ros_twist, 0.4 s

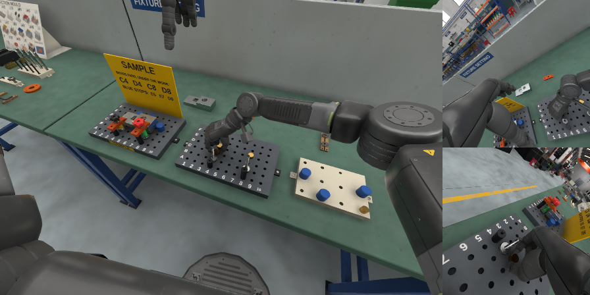R 458 116 42, 0 0 -100, -17 98 0, 6, tips 16 32 124, 15 62 126, 6 45 63, -11 43 56, -22 42 51. L 429 167 429, 0 0 -100, -100 0 0, 96, tips 15 12 123, 21 -106 124, 4 -106 125, -13 -107 122, -28 -104 102. Base. Head 12 50. Camera 75 17 545, 62 13 -77, 20 -98 0

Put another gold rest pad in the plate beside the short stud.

right_twist: {linear: {x: 0.000, y: 0.000, z: -0.007}, angular: {x: 0.00, y: 0.01, z: 0.00}}
right_gripper: {position: 0.000}
right_thumb: {thumb_x: 0.001, thumb_y: 0.008, thumb_z: -0.002}
right_index: {index_x: 0.002, index_y: -0.007, index_z: -0.002}
right_middle: {middle_x: 0.000, middle_y: 0.000, middle_z: 0.000}
right_ring: {ring_x: 0.000, ring_y: -0.003, ring_z: 0.001}
right_little: {little_x: 0.000, little_y: 0.000, little_z: 0.000}
left_twist: {linear: {x: -0.001, y: 0.000, z: 0.000}, angular: {x: 0.00, y: 0.00, z: 0.00}}
left_gripper: {position: 0.096}
left_thumb: {thumb_x: 0.000, thumb_y: 0.000, thumb_z: 0.000}
left_index: {index_x: 0.000, index_y: 0.000, index_z: 0.000}
left_middle: {middle_x: 0.000, middle_y: 0.000, middle_z: 0.000}
left_ring: {ring_x: 0.000, ring_y: 0.000, ring_z: 0.000}
left_little: {little_x: 0.000, little_y: 0.000, little_z: 0.000}
cmd_vel: {linear: {x: 0.000, y: 0.000}, angular: {z: 0.000}}
head: {pan: 0.00, tilt: 0.00}
